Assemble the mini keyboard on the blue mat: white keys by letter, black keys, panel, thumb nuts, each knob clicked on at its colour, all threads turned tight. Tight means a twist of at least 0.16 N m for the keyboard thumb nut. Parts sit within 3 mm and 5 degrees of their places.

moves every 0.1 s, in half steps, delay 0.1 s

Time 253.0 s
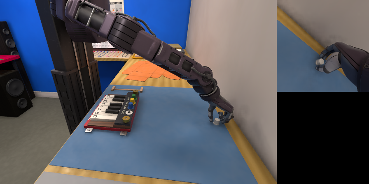C527 R573589364500600500599500486026t513521605i520559606m506559605r491534556l482533550e491513364

hold
hold
R500500503t499506500i500494500m500495500
hold
R500500503t500507500i500494500m500495500
Rt500507500i500493500m500495500
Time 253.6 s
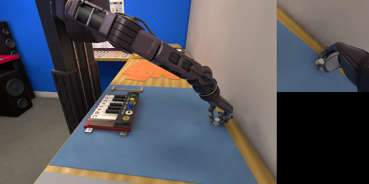C527 R573589364500600500599500486017t513525605i520554606m506554605r491534556l482533550e491513363

R500500503t500502500i500495500m500495500
Rt500506498i499497499m499498499
Rt501511496i499496498m499497498r500500498l500500499
R498496501t502516494i499494497m499496497l500500498
R497478502t502514495m500495498r500500497
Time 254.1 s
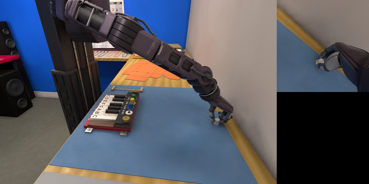C527 R573589364500600500599500486012t512528605i520552606m505553605r491534554l482533549e491513364

R491454501500498500500l501500498
R466432505500496500500i498493498r500500498l501500498e474436444
R438424506500494500500m500493497r500500498
R407434509500492500500r500500498l500500498
R389454511500490500500
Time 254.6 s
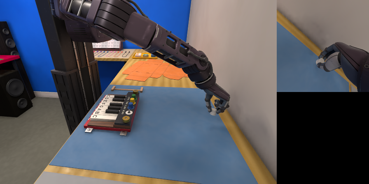C527 R562575364500600499600500490012t513528604i520552606m505553605r492534551l483533546e482499349

R382472512501490502500m500494498r500500498l500500498
R378484513501490502500
R378492513501490502500r500501498l500501498
R378496513501488502500t500512497r500501498e404496461
R378500513501488502500e402496468
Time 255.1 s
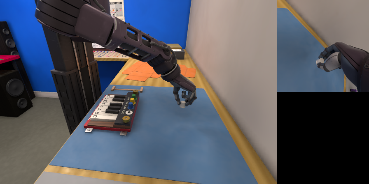C527 R533570366500600500600500499012t513528604i520552606m505553605r492534548l482534543e458497335

R376500514501488502500e399496474
R375504512501488502500e394498481
R378504513500488500500
R379510511500490500500
R387512511500490503500
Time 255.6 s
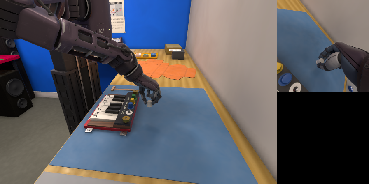C527 R503571369501600500600499508012t512528605i520552606m505553605r492534548l482534543e431497331

R413518509500492503500
R442520508501494502500
R471516504
R490508503
hold
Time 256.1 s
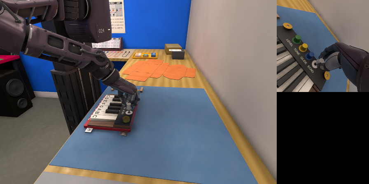C527 R489575370500600500599500513012t512528605i520552606m505553605r492534548l482534543e419497332

hold
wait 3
R503500500
hold
R503500500
hold
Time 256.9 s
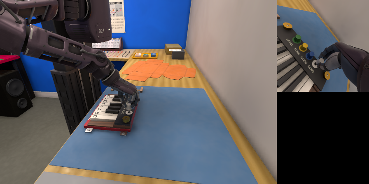C527 R489575370500600500599500513012t512528605i520552606m505553605r492534548l482534543e420497332

hold
R501500502
R501502502502500499500
R498506501506500498500
R498508501508500497500
R500508503
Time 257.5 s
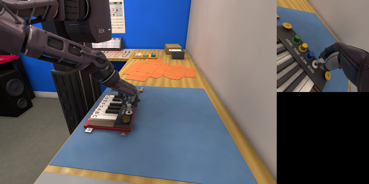C527 R489576370501600504599498513012t512528605i520552606m505553605r492534548l482534543e419497332

R500506503
R501508502
R501508502
R501508502
R501506502
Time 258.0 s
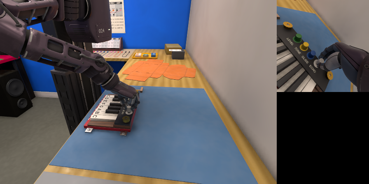C527 R489578370502600504599498513012t512528605i520552606m505553605r492534548l482534543e420498332

hold
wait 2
R501502502t500506498i499497499m500497499
R501504502t501500500i500499500m500499500
Rt500498500i500502500m500502500
R500498503t500496500i500504500m500505500
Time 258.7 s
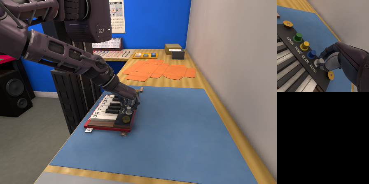C527 R489579370502600504599498513014t513526605i520552606m505553606r492534548l482534543e420498332

R502490503494500502500t500492500i500508500m500508500r500500502l500500501
R505484504490500503500t500493500i500506500m500506500
R514482505t500497500i500503500m500501500r500499505l500499504
R518484504r500500503l500499503
R522490503i500499500r500500502
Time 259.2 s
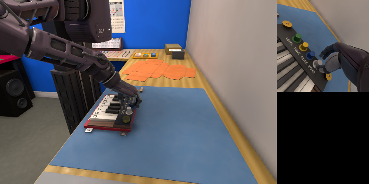C527 R491576370500600500599500513028t512519605i520559606m505560605r492534551l482533546e422498332

R524496505r500500502l500500501
Rl501500501
R507500502r500500502
Rt500500499r500500502l500500501
Rl500500501
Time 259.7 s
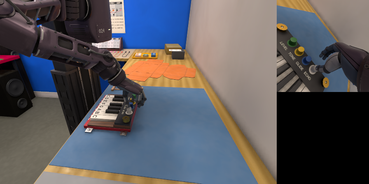C527 R494575371500600500599500513027t512520605i520558606m505559605r492534554l482533548e425498332

Rl500500501
R500502503l500500501
R498508501501500502500l500500501
R498514501
R498520501
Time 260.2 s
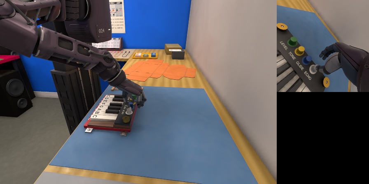C527 R494576371500600500599500513026t513520604i520558606m505559605r492534555l482533549e425498332

R500524500
R502526499t500501501
R502526496
R502526496t502500502
R502522496t502500502
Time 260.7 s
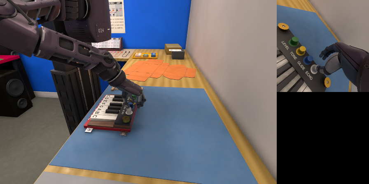C527 R494576371499600500599501513026t511520604i520558606m505559605r492534555l482533549e426499332

R502512496e500500500
R500504497t503500502
R500496497
R500494500
Rt501499500
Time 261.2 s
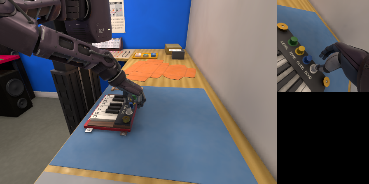C527 R494576370499600500599501513026t514520606i520558606m505559605r492534555l482533549e425498332

Rt499500499
hold
hold
R501496502t499495500i500505500m500504500
R500488500t500490500i500510500m500510500
R496474491m500509500
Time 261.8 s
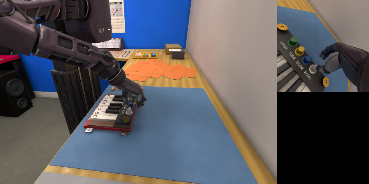C527 R494574371500600500599500513035t513516605i520563606m505563605r492534555l482533549e425497332

R489462475
R478456447
R465456419
R457460400
R455466394
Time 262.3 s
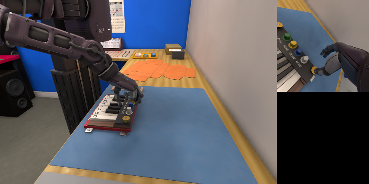C527 R488565355500600500599500512045t513511605i520568606m505568605r492534555l482533549e406493335

R456470393
R458474399e446504527
R467480420
R476484443
R489492471500500500500
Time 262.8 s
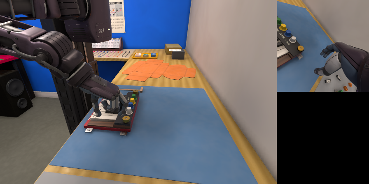C527 R478558332500600501599500512045t513511605i520568606m505568605r492534555l482533549e394493341

R497496490
hold
hold
hold
hold
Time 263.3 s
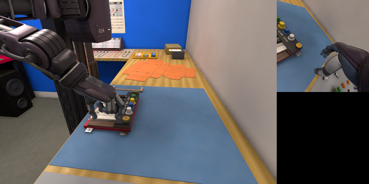C527 R477558331500600501599499512045t513511605i520568606m505568605r492534555l482533549e394493341

hold
hold
hold
hold
hold
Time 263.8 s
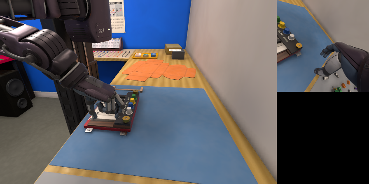C527 R477558331500600501599500512045t513511605i520568606m505568605r492534555l482533549e394493341

done
